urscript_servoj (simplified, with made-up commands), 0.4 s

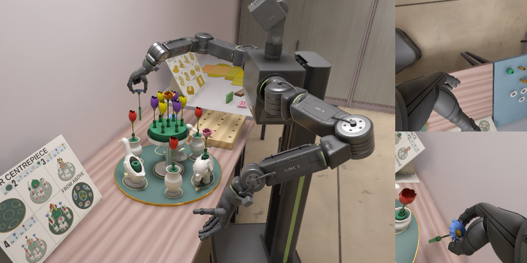R joints 95 54 -92 103 64 -68 55, 584 -229 259, 0 0 -100, 100 0 0, 37, tips 13 11 104, 20 60 105, 6 62 105, -8 35 49, -19 34 44. L joints 82 119 -108 122 61 -29 -153, 359 542 166, 96 17 -22, 21 3 98, 81, tips 13 12 103, 17 -91 104, 4 -92 105, -11 -92 102, -23 -90 84. Torso joints 752. Base. Camera 436 1278 864, -8 -88 -48, -100 7 3
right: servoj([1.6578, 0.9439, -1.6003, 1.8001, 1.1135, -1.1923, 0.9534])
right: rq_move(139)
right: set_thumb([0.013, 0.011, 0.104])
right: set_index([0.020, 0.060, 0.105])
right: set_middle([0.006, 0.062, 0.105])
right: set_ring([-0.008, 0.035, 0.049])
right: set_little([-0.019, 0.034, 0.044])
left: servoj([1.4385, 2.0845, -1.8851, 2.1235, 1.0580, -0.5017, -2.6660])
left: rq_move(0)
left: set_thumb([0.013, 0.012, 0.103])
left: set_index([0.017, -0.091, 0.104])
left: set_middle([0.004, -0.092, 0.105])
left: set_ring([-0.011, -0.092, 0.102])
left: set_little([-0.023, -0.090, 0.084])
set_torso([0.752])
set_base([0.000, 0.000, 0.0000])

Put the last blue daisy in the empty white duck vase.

right: servoj([1.9662, 0.6711, -1.7886, 1.8527, 1.2472, -1.4077, 1.4303])
right: rq_move(185)
right: set_thumb([0.013, 0.019, 0.104])
right: set_index([0.019, 0.055, 0.104])
right: set_middle([0.005, 0.059, 0.104])
right: set_ring([-0.008, 0.035, 0.048])
right: set_little([-0.018, 0.034, 0.044])
left: servoj([1.4372, 2.0846, -1.8836, 2.1233, 1.0603, -0.5013, -2.6678])
left: set_middle([0.004, -0.091, 0.105])
left: set_ring([-0.010, -0.092, 0.101])
left: set_little([-0.023, -0.090, 0.085])
